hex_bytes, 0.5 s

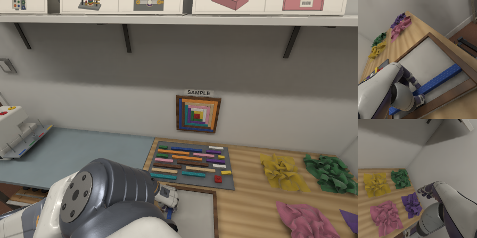R 448 216 224, 0 100 0, 86 0 52, 96, tips 15 -12 123, 21 106 124, 4 106 125, -13 107 122, -28 104 102. L -39 708 310, 5 100 1, -99 4 14, 5, tips 16 -33 124, 16 -60 125, 7 -45 64, -10 -43 56, -22 -41 51. Base. Camera 739, 0 58 81, 100 0 0

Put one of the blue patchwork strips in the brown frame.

8008008008008008000008008008008008008008008008008008008008008008008097FD81480582B7FCFFF7FD84D8177F37C4817800800800800800800800800800800800800
